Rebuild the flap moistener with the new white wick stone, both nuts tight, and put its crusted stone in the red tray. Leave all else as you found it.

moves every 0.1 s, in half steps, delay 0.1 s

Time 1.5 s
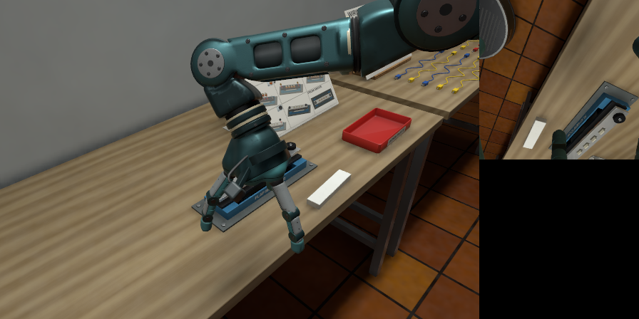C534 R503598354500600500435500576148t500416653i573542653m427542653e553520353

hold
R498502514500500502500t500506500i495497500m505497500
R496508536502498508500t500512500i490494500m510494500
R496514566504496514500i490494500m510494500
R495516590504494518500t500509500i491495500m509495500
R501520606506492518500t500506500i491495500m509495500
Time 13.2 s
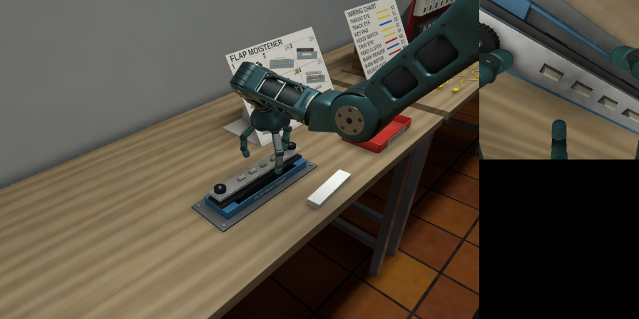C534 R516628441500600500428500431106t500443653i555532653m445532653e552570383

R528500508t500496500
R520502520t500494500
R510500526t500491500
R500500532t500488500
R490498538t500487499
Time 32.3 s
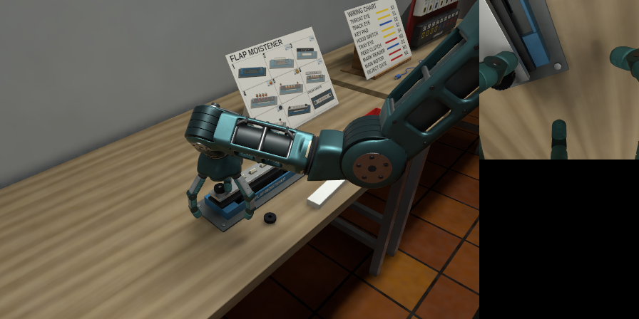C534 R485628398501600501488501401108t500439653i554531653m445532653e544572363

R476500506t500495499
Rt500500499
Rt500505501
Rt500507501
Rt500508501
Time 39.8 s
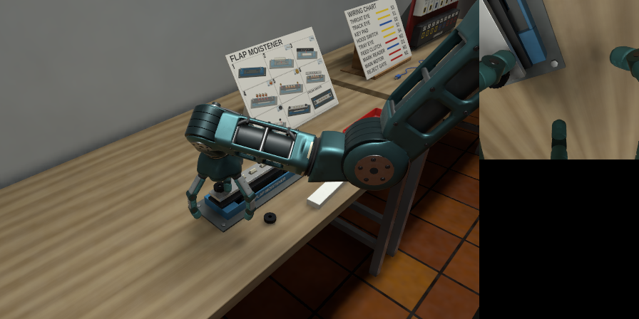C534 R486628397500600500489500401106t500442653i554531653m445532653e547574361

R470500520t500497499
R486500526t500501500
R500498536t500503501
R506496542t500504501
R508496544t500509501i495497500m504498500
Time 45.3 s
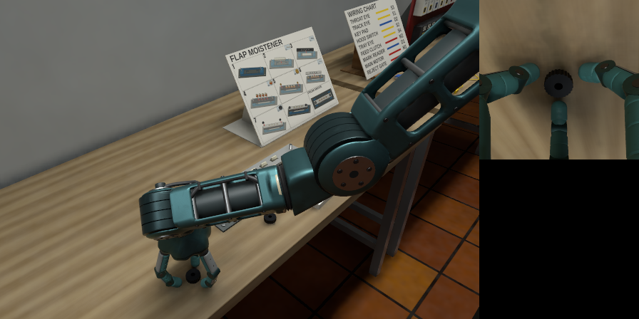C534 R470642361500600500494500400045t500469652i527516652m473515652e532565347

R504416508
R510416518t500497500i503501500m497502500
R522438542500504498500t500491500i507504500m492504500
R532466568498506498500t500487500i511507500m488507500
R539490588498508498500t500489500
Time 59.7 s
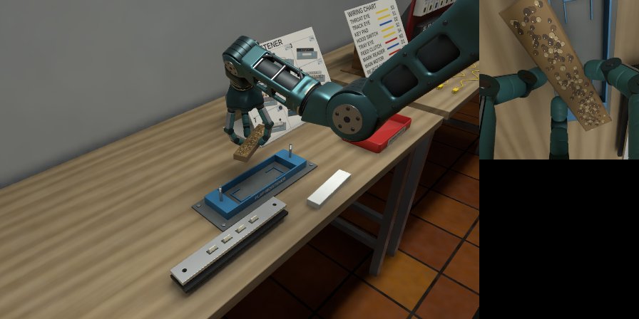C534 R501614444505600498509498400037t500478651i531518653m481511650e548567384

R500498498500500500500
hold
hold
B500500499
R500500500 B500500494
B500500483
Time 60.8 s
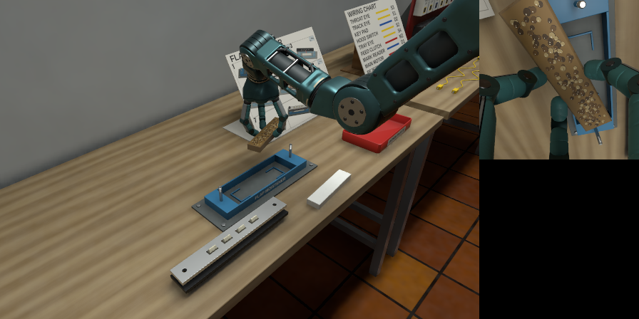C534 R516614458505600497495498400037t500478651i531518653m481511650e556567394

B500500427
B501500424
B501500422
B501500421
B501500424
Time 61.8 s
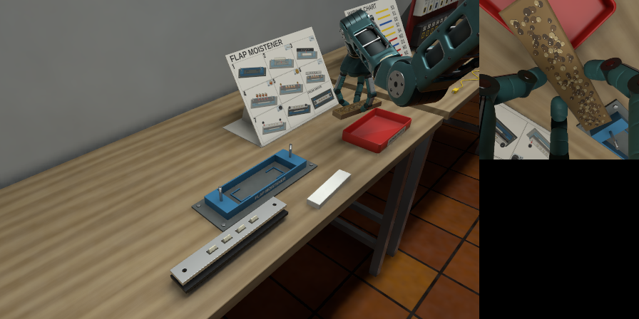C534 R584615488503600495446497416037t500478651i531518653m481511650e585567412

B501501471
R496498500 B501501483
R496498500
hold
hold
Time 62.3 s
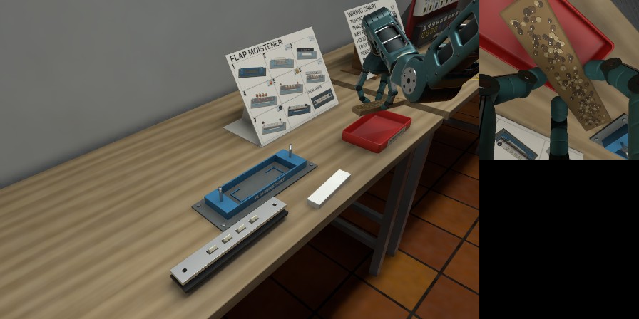C534 R597614490502600495438498421037t500478651i531518653m481511650e591567414

hold
hold
R504514508500488500500 B500500500
R506530518498474500500
R508540524498464500500
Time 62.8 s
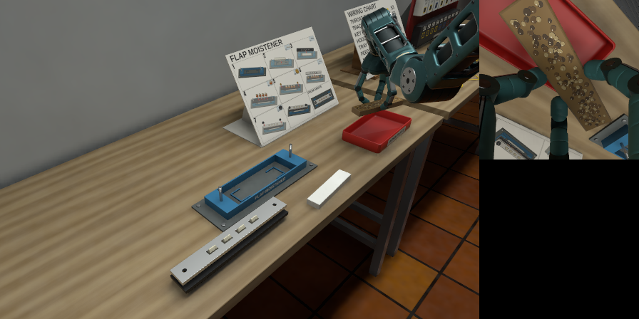C534 R597617491503600495444497418037t500478651i531518653m481511650e592567415

R510542526498460500500
R510540524500464500500
R510532522500470500500
R506518512500482500500
hold
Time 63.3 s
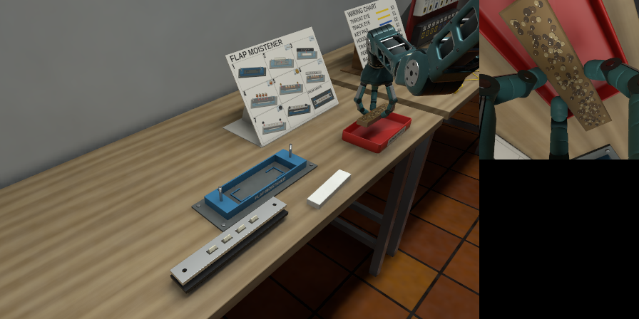C534 R600627497505600494472495404037t500478651i531518653m481511650e594564418

hold
hold
R496522498
R492546498
R492554500
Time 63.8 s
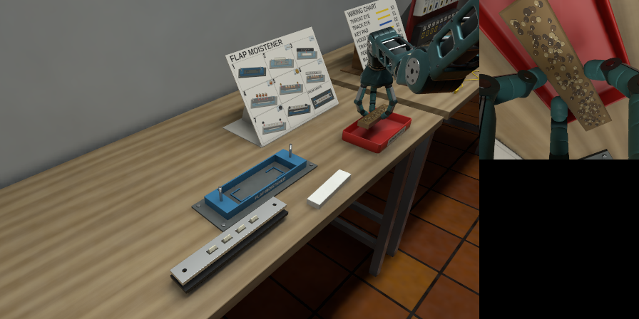C534 R599631497505600494473496404037t500478651i531518653m481511650e594564418

R496548502502500498500
R500536500
R500524498i482490494
R500512498t500502499i486492496m504498498
Rt500493501i495497499m494503501
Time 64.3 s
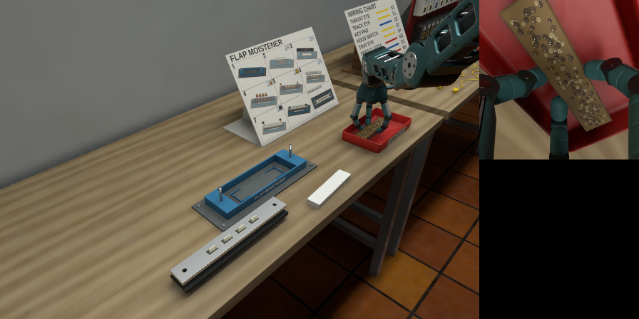C534 R598641497505600495473496404037t500478651i531518653m481511650e593562421

R500500500t500486502i500500499m488507502
Rt500485501i501500499m487508502
Rt500487501m488507502
Rt500495500m495503501
Rt500500499m499501500
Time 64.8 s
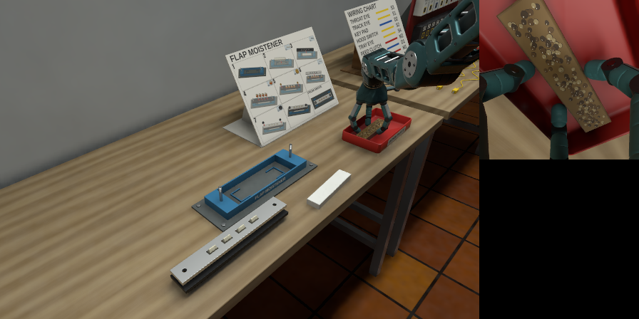C534 R598641497505600495473497404059t500461653i532519652m467519653e593562421

Rt500502500
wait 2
R500474500
R500450500
R496440494
R490446484t500498500i502501501m499501500
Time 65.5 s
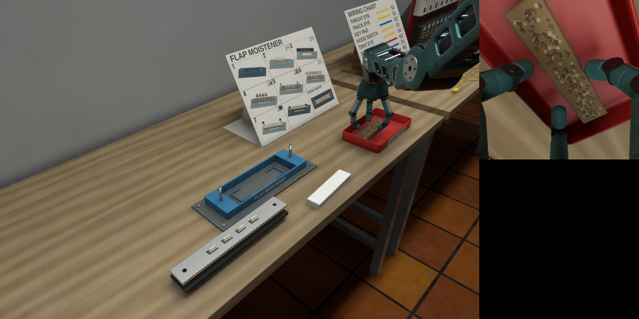C534 R598636498505600495473497404059t500462653i532519652m467519653e594564419

R474464464
R460484442498498500500
R449496424
R445502418500498500500
R443504416500498502500
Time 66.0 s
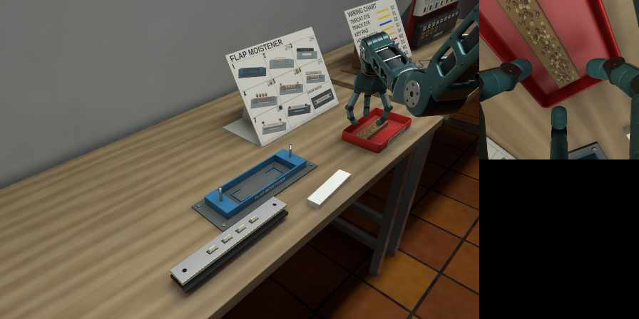C534 R591627486505600495474497404062t500461653i534520653m466520653e591573406

R445504416
R445504418
R445504418498498500500
R445504418
R443504416500498502500
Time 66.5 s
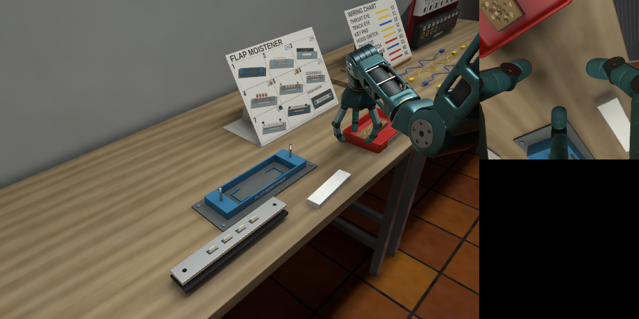C534 R574628461505600496475498403062t500461653i534520653m466520653e588582383

R443502416500498502500
R445502418
R445504418498498500500
R445504420
R451502428
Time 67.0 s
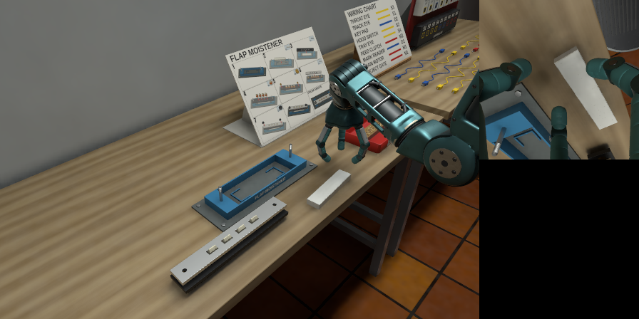C534 R559629438505600497477498403062t500461653i534520653m466520653e590585369

R458502440500498502500
R476502464
hold
hold
hold
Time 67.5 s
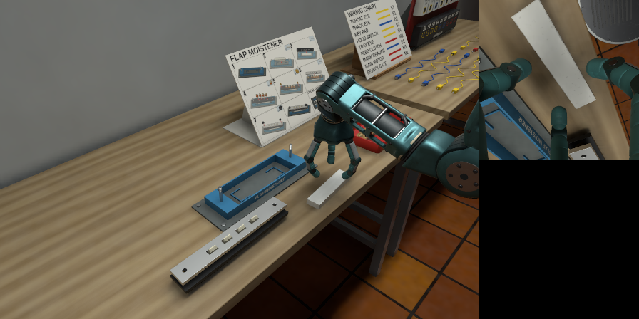C534 R552629427504600497478498403062t500461653i534520653m466520653e591585366

hold
R496518500498500500500
R492536500
R492546500
R496546500
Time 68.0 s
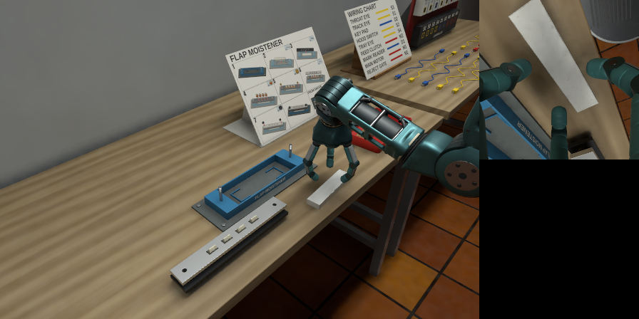C534 R551633427504600496478497403062t500461653i534520653m466520653e591585367

R500538500
R500526500
hold
R500504500
hold
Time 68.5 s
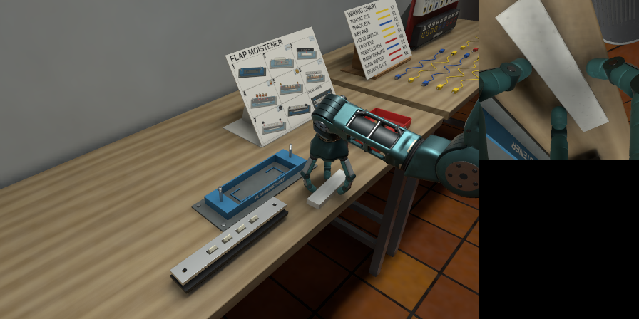C534 R550642427504600496478497403062t500461653i534520653m466520653e591585366

Rt500506500i494497500m505497500
Rt500512500i490494500m510494500
Rt500512500i489494500m510494500
Rt500513500i489493500m511494500
Rt500511499i497498498m501499499
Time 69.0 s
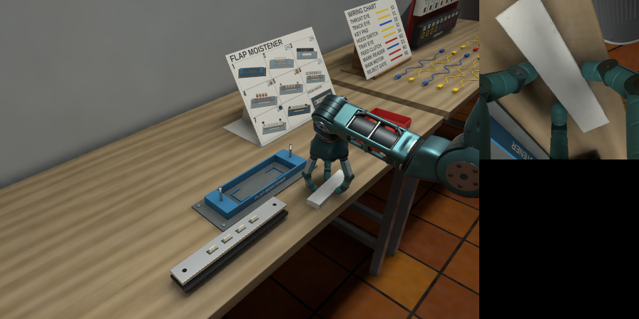C534 R550642428504600496478497403047t500469653i529517654m473516653e591585366

Rt500505497i491495496m506497497
Rt500508496i485492494m510494495
Rt500509495i480489492m514492494
Rm512493495
Ri482489493
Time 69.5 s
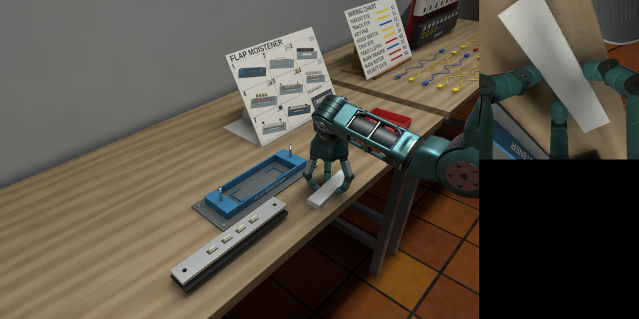C534 R550642427504600496478497403042t500473652i530517653m476514651e591585366

Rm510495496
hold
Rm510495496
R500486500
R500462500m510496497
R498442500m510496497
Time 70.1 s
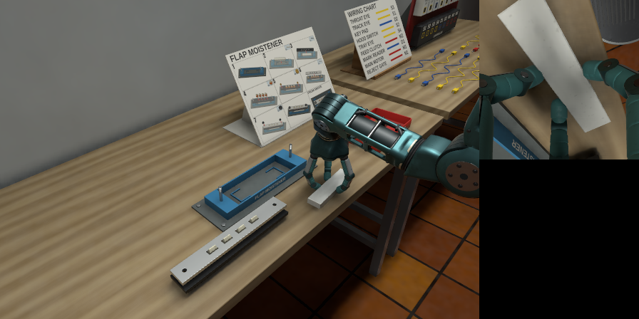C534 R551640427504600496478497403041t500474652i530517653m477513651e592585366

R498434498m510496497
R488432492500504500500t500507497m510496496
R470432482498510500500m510496496
R452442478498514500500i481488492m510496496
R438458480498514500500i481488492m510497496
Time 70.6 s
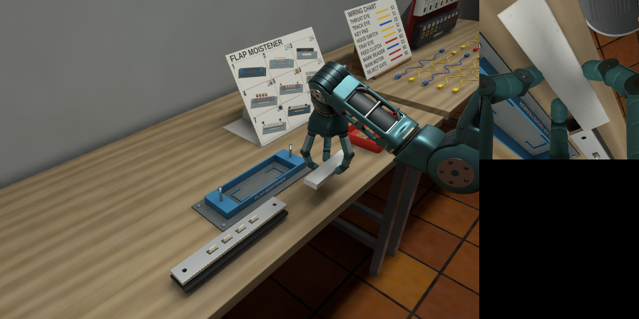C534 R545621424503600496472497404041t500474651i530517653m478513651e586584370

R428480491498510500500i481488492m510497496
R420506507i482488492m510497496
R416524519498500502500i482488493m510497497
R416530529498498502500i481488493m510497497
R416530535498498502500i481488493m510497497
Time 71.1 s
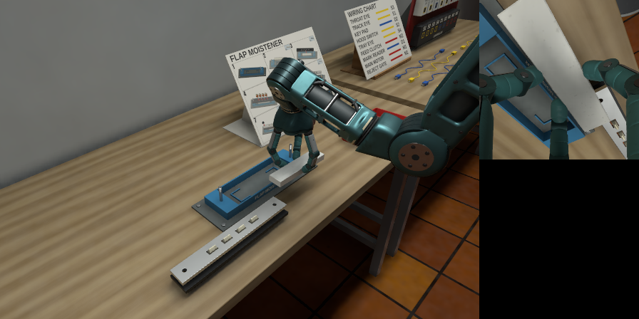C534 R526622425503600495468496405041t500474651i530517653m477513651e574581376

R418530541500496502500i481488492m510498496
R424528541500496502500i481488492m510498496
R432524538t501506498i481488492m510498496
R452516526500498502500i481488492m510498496
R478506512i481488492m510498497
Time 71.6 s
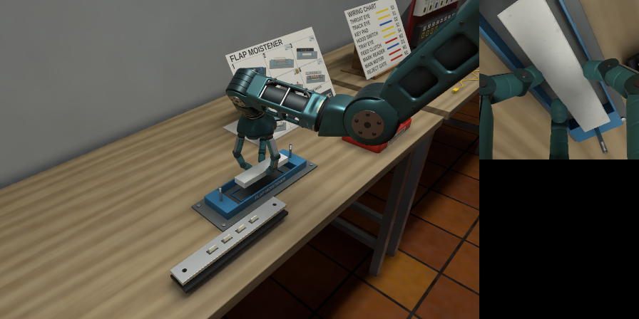C534 R505630436503600493470494405041t500474651i530517653m477513651e554569388

Ri481488492m510498497
Rt501506498i481488492m510498497
Rt501506498i481488492m510499497
R500508500t501506498i481488492m510499497
R500524498496500500500t501506498i481487492m510499497
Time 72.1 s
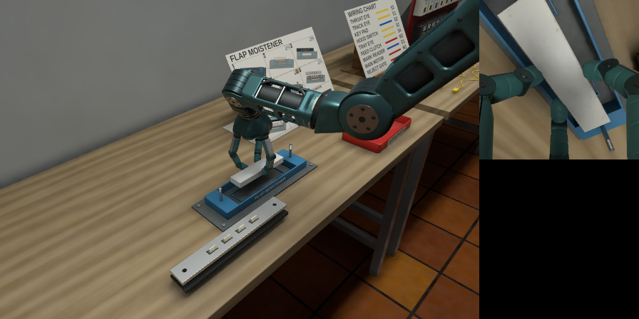C534 R504631436502600494471494405041t500474651i530517653m477513651e554569388

R498532498496500498500t501506498i481487492m510499497
R500532500t501506498i481487492m510499497
R500526500t501506498i481487492m510499497
R502520498t501506498i481487492m510499497
R502512498t501506498i481487492m510499497
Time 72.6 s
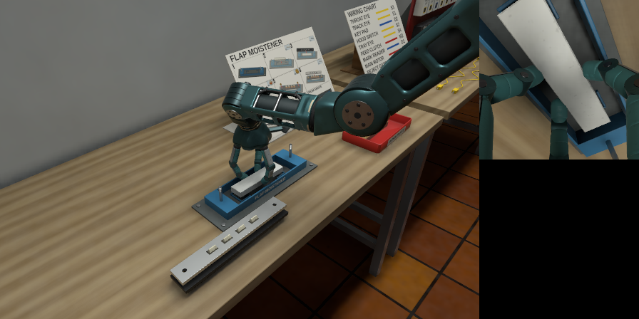C534 R504639436503600492471493405041t500474652i530517653m477513651e552568389

R498506502t501506498i481487492m510500497
R498502504t500508497i481489493m511494495
R504500504
R508500502502500498500
R506500500
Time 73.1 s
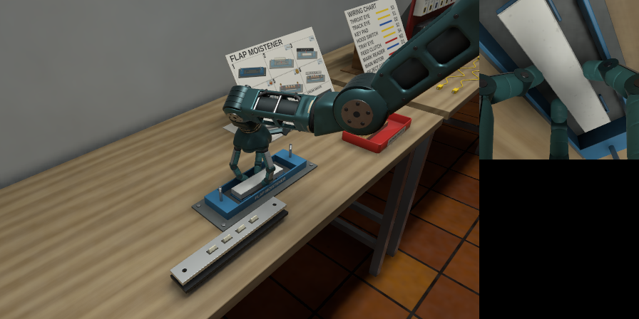C534 R505640436503600492471494405040t500475651i530517653m478513651e552568389

R500500498502500498500
R496502500502500498500
R496502500
hold
R500502500t500506498i483490494m508496497
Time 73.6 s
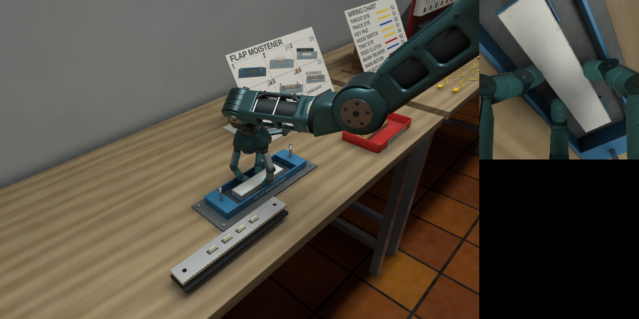C534 R504640436504600494471495405040t500475651i530517654m479512651e551567389

Rt500500499i490494496m501499499
R502500498t500493501i497499498m494504501
Rt500490501i500500499m491505502
R502498498t500491501m491505502
R500494498t500492501i501501500m490506502
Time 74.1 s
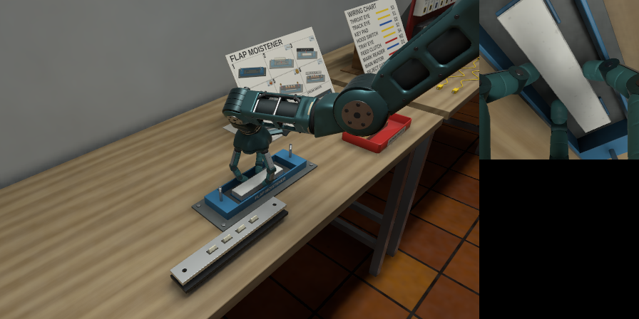C534 R505640436504600494471495405048t500467652i530518653m475514651e552568389

R500490500i503501499m490506501
R498484500t500495500i505503500m493504500
R500478500
R500470500t500492499i508505500m494503499
R502472500t500492500i508504500m494503500
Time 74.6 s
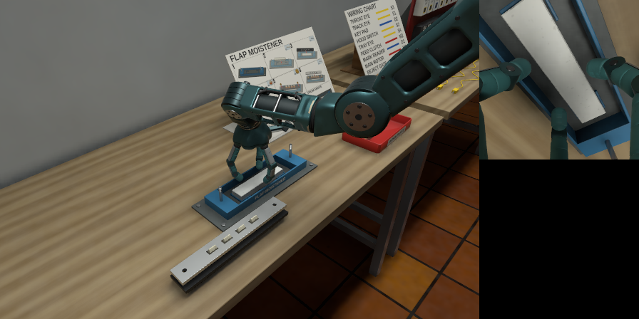C534 R504635436504600494471495405067t500458652i536521653m463521653e553568388

R502486500
hold
hold
hold
R492486478502500500500t500498500i502501500m498501500
R486472454504500502500
